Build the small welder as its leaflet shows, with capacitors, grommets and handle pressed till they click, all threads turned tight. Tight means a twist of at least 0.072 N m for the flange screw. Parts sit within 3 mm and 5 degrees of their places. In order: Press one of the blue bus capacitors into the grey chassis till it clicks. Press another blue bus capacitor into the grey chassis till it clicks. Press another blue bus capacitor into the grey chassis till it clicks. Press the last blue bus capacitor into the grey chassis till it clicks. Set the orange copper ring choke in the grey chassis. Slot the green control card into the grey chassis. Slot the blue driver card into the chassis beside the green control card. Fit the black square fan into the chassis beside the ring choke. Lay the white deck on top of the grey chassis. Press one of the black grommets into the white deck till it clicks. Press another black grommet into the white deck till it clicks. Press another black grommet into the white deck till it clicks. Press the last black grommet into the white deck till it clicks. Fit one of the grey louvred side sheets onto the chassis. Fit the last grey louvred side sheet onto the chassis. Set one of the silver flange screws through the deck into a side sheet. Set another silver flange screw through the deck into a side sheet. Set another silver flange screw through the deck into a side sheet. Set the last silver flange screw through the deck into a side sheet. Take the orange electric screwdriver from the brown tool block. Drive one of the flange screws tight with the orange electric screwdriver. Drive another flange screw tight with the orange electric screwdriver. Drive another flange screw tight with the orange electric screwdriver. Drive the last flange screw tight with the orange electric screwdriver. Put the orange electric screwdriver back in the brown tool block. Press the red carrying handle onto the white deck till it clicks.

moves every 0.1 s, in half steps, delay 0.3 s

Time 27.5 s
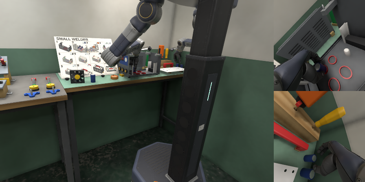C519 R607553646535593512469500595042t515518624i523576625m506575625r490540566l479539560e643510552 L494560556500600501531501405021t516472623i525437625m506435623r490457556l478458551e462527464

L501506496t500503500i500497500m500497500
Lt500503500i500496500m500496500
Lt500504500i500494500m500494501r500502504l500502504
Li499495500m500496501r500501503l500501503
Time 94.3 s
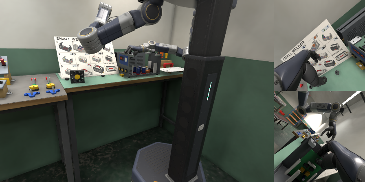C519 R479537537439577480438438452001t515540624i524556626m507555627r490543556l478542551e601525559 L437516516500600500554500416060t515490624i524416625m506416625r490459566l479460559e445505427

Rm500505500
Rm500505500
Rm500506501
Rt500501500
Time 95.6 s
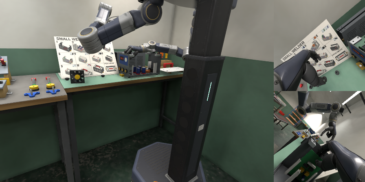C519 R479537537439576480438438452009t515536624i525561626m506558625r490543556l478542551e601526559 L437516517500600500554500416061t515492625i523414626m506419624r490459566l479460559e445505427

hold
hold
Rm501509503
hold
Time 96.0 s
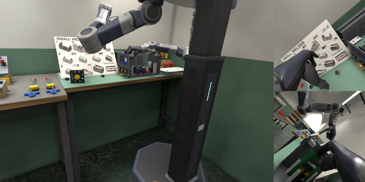C519 R479537537438576480438437453009t515536624i525561626m507558626r490543556l478542551e601526559 L437516517500600500554500416070t515511623i516395624m506456578r490459566l479460559e445505427

hold
R500498494500498500500
Rm500509503
R499498493
Rm500509502
hold
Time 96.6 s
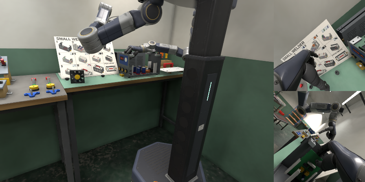C519 R479537538438576480438437452009t515536624i525561626m507559627r490543556l478542551e601526559 L437516517500600500554500416071t515511623i516395623m506456574r490459566l479460559e445505427

hold
hold
hold
hold
hold
Rm501510503
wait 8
R510480497t500496500i500503500m500515501r500499502l500499501 L498488495500496500500t500496501i499504502
R522462504r500497503l501497503e516480519 L494480489500490500500
R532458522503500497500i499502499r500498506l500499504 L486492477500480500500
R539460542507502494500t500498500i499500499m500500499r500499504l500499503 L479512466500470500500
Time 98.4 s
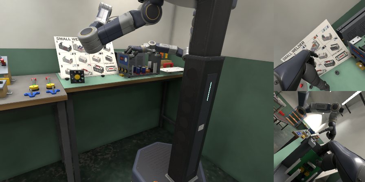C519 R480535538438576479438437452012t515535624i525561626m507563627r490542556l478542551e602526559 L437516516500600500555500417070t515511623i515395624m506456574r490459566l479460559e445505427

R550466563509504493500m500491498r500500503l500500502 L478524463500466500500
R557474579512504492500m500490498r500500502l500500503e541464521 L476524462500466500500
R558478586513504490500r500500502e539460520 L476524464499466502500
R560478587515504489500m500496499r500500502l500500503e536462517 L476524464499466502500
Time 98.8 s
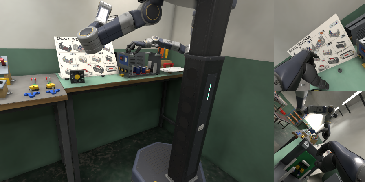C519 R488527546441579484436442451020t515532624i524563625m507570627r490540562l478540555e608520564 L432517510500600500571500429065t515508624i515399625m506456574r490459566l479460559e447506424

R559478584515504489500r500500502e533462515 L476524462500468500500
R559478584513504488500r500500502l501500501e531462514 L476524462500468500500
R558478586513504490500r500500502l501500501e527462513 L476524462500466500500
R558478586513504490500e523462512 L476524462500466500500
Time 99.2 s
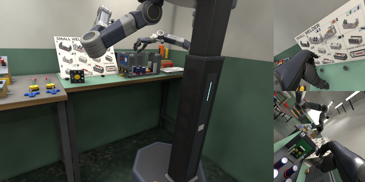C519 R501523566447585495430453447016t515532624i524563625m507563625r490540564l478540558e617511567 L426523502500600500587500450065t515508624i515399625m506456574r490459566l479460559e451510420

R559478584514504491500e519462512 L476524462499466502500
R557478583515504489500e517462511 L474524462499466502500
R557480583513504488500e514460512 L474524462498466499500
R557478583513504490500e510460513 L476524462500466500500
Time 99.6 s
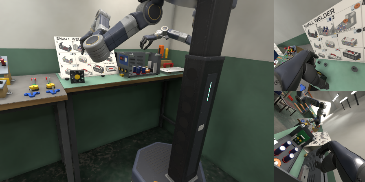C519 R514518586453588505425464445016t515532624i524563625m507562625r490540566l479540559e623503570 L420529494500600501597500474065t515508624i515399625m506456574r490459566l479460559e455514417

R559478584514504491500e509462510 L476524464500466500500
R559478584515506489500e504462510 L474524462500466500500
R559480584515506489500e499460513 L474524462499468502500
R557484583514504491500e495462513 L476524462499468502500
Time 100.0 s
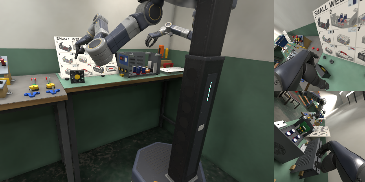C519 R527513605461591516421475444016t515532624i524563625m507562625r490540566l479540559e626494572 L414534486500600501600500500065t515508624i515399625m506456574r490459566l479460559e458517416

R554504580513504490500e492474510 L480526468500472500500
R547530571513504490500e491488507 L486528477500478500500
R532564545 L493524486498488499500
R515588517503502497500 L498518495
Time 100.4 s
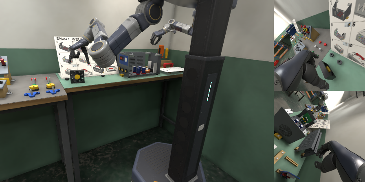C519 R540511624468591526417487445016t515532624i524563625m507562625r490540566l479540559e626487574 L409540478500600501597500524065t515508624i515399625m506456574r490459566l479460559e461519416

R506592502 L501510498
R503576499e495534491
R501550498e496520494
R500528496e497512497
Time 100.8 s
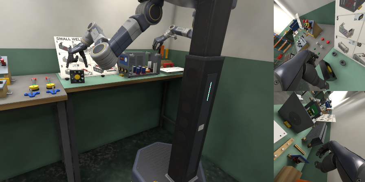C519 R545531631472591530416492446016t515532624i524563625m507562625r490540566l479540559e625494573 L408544477500600500596500529065t515508624i515399625m506456574r490459566l479460559e462521416

R500512496
hold
hold
hold
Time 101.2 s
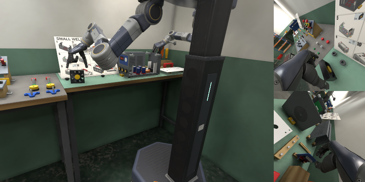C519 R545537631472591530416492446016t515532624i524563625m507562625r490540566l479540559e624497572 L408544477500600500596500529065t515508624i515399625m506456574r490459566l479460559e462521416

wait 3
R499498497 L499498497
hold
L501500498
hold
hold
R498516499500498500500
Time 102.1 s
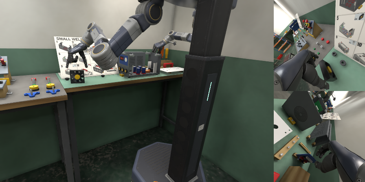C519 R544536631472591530416492446016t515532624i524563625m507562625r490540566l479540559e624497572 L408544477500600500596500529065t515508624i515399625m506456574r490459566l479460559e462521416

R496532499
R496534499
R498526499503500499500
R501514498
hold
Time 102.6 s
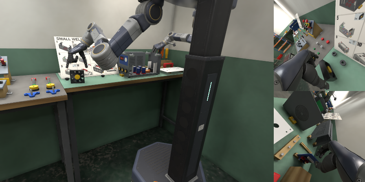C519 R544541631472591530417492445016t515532624i524563625m507562625r490540566l479540559e623500571 L408544477500600500596500529065t515508624i515399625m506456574r490459566l479460559e462521416

hold
Rt500503500i500497500m500496500
Rt500504500i500496500m500495500
Rt500504500i500496500
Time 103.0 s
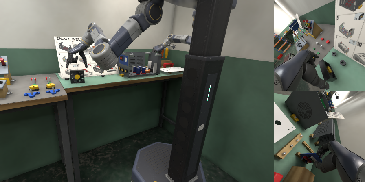C519 R543544631472591531417493445016t515532624i524563625m507562625r490540566l479540559e623501571 L408544477500600500596500529065t515508624i515399625m506456574r490459566l479460559e462521416

Rt500504500i500495500m500495500
Rt500504500i500495500m500495500
Rt500504500i500495500m500495500
Rt500504500i500495500m499500500
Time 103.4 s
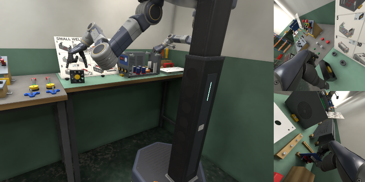C519 R543544631472591530417493445007t515536624i524558625m507557625r490540566l479540559e623501571 L408544477500600500596500529065t515508624i515399625m506456574r490459566l479460559e462521416

Rt500504500i500495500
Rt500501499i500499499m500498499
R501500498t501506498i499497498m500495498r500500499l500500499
Rt501510496i498495497m500493497r500500497l500500497
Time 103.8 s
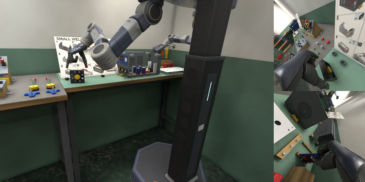C519 R543544631472591530417493445000t515539625i524554626m506555626r490540566l479540559e622501571 L408544476500600500596500529065t515508624i515399625m506456574r490459566l479460559e462521416

Rt501512495i498494497
Rr500500497
Rt501511496m499494498r500500497l501501498
R501496498l501501498
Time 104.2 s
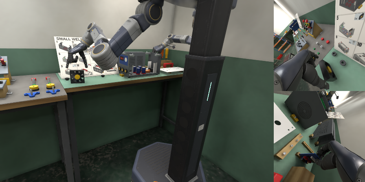C519 R543544631472591531417493445000t515540623i523553625m507553625r490540563l479540557e622501571 L408544477500600500596500529065t515508624i515399625m506456574r490459566l479460559e462521416

R503482499r500500497l501501498
R503462499r500500497l500500498
R501442498e504470510
R501426498r500501497l500500498e506460513
R501410498e503456514
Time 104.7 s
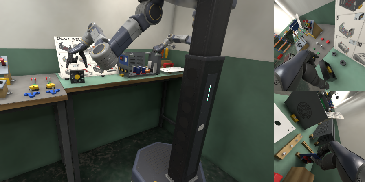C519 R543542631472591530417493445000t515540624i523553625m506552625r490540560l479541554e623499571 L408544477500600500596500529065t515508624i515399625m506456574r490459566l479460559e462521416

R501398496e500450515
R497394490i499495499r499501499l500501499e501446513
R492396482e499446513
R478408463e499458508
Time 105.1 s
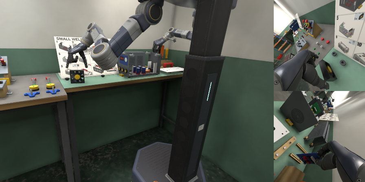C519 R543524631472591531417493445000t515540624i523553625m506552625r491541557l479541552e624490574 L408544477500600500596500529065t515508624i515399625m506456574r490459566l479460559e462521416

R465422443r500502499e500468504
R454448426501500498500e501478503
R448470415e502488501
R444482409e497494501
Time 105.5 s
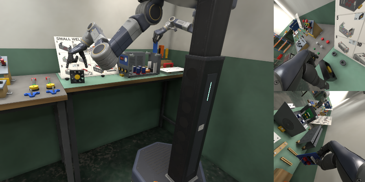C519 R538501623472591531417493445000t515540624i523553625m506552625r490542556l478542552e625480576 L408544477500600500596500529065t515508624i515399625m506456574r490459566l479460559e462521416

R445488407501500498500e492492503
R445492407e489484506
R444490409e479480509 Le494498498
R444488409501500498500e470474512
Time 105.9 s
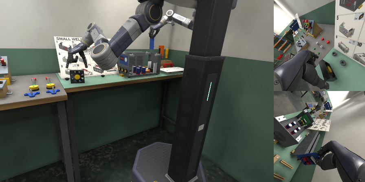C519 R528496606474591531416495445000t515540624i523553625m506552625r490543556l478542551e625477576 L408544477500600500596500529065t515508624i515399625m506456574r490459566l479460559e462521416

R444490409503500499500e462474513
R444492409e456474513
R444488409500500500500e450466512
R444488409501500498500e440458510
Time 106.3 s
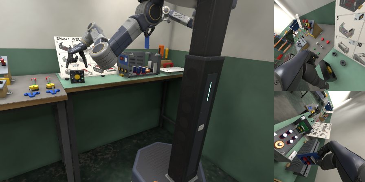C519 R513494584476591533416497445000t515540624i523553625m506552625r490543556l478542551e619472578 L407544476500600500596500529065t515508624i515399625m506456574r490459566l479460559e462520416

R446490409e431460507
R447490408501500498500e428460503
R447494408e419462498
R449512413e419472493
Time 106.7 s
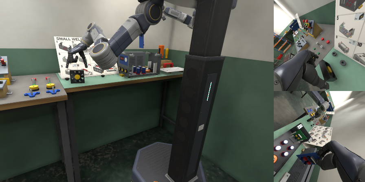C519 R500492563477591533416499445000t515540624i523553625m506552625r490543556l478542551e606463580 L407545476500600500596500529065t515508624i515399625m506456574r490459566l479460559e462521416

R453534423502500501500e428486493
R471566448e451512498
R489590474500500500500e473532502
R499590491e491544507
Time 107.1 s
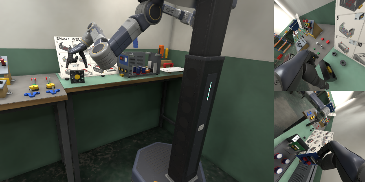C519 R490494546478591534416500446000t515540624i523553625m506552625r490543556l478542551e589456579 L407545476500600500596500529065t515508624i515399625m506456574r490459566l479460559e462520416

R503578497e494540504
R504560500
R504540500
R503524499
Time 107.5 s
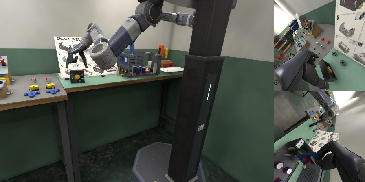C519 R486515541478591534416500446000t515540624i523553625m506552625r490543556l478542551e585464580 L407545477500600500596500529065t515508624i515399625m506456574r490459566l479460559e462521416

R503516499
R504508500
R504504500
hold
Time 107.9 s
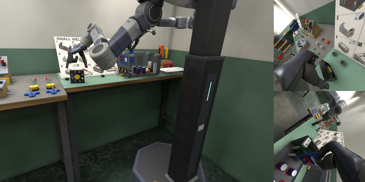C519 R486521541478591534416500446000t515540624i523553625m506552625r490543556l478542551e584468580 L407545476500600500596500529065t515508624i515399625m506456574r490459566l479460559e462521416

Rt501510497m500494497l500500499
hold
hold
hold
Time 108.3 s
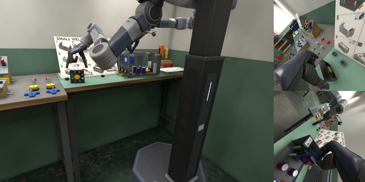C519 R487522541478591534416500446000t515540624i523553625m506552625r490543556l478542551e585468580 L407545476500600500596500529065t515508624i515399625m506456574r490459566l479460559e462521416

hold
hold
R504498501
hold
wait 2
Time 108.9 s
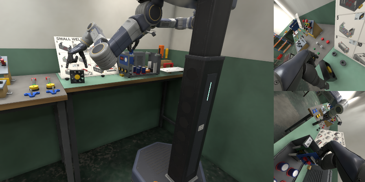C519 R487522541478591534416500446000t515540624i523553625m506552625r490543556l478542551e585468580 L407545476500600500596500529065t515508624i515399625m506456574r490459566l479460559e462521416

R504498500497490507500
R504496501492482514500
R504498501493486512500
R504502501
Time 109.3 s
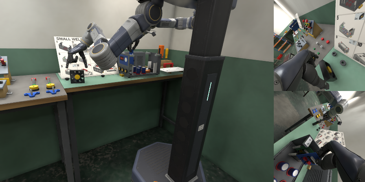C519 R487522541477591534417499445000t515540624i523553625m506552625r490543556l478542551e586469581 L407545476500600500596500529065t515508624i515399625m506456574r490459566l479460559e462521416

hold
hold
R503500499
hold
